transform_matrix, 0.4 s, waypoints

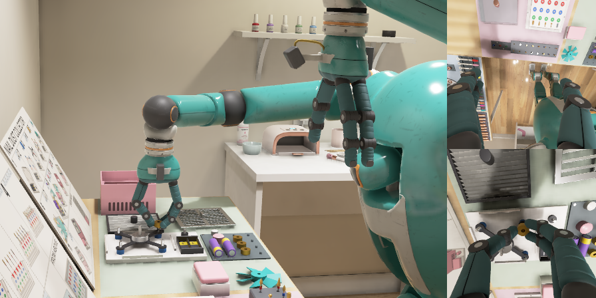R 553 -184 51, 0 -1 -100, -100 6 -1, 10, tips 0 -14 144, 12 13 146, -12 13 145. L 383 302 319, 0 0 -100, 0 -100 0, 126, tips 0 75 145, 12 -74 147, -12 -74 147. Base. Camera 746 1070 481, -25 -95 -21, -97 25 4
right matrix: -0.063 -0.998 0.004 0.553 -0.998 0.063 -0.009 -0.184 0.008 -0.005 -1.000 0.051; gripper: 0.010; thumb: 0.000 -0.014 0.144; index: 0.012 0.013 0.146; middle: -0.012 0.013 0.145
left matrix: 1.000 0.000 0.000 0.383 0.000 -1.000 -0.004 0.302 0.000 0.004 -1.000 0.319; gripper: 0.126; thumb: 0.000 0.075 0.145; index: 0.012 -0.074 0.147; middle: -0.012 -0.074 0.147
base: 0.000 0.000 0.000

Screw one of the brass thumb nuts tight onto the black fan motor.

right matrix: -0.066 -0.998 0.004 0.554 -0.998 0.066 -0.008 -0.183 0.008 -0.005 -1.000 0.042; gripper: 0.000; thumb: 0.000 -0.002 0.139; index: 0.012 0.003 0.142; middle: -0.012 0.004 0.142
left matrix: 1.000 0.001 0.000 0.384 0.001 -1.000 -0.001 0.301 0.000 0.001 -1.000 0.319
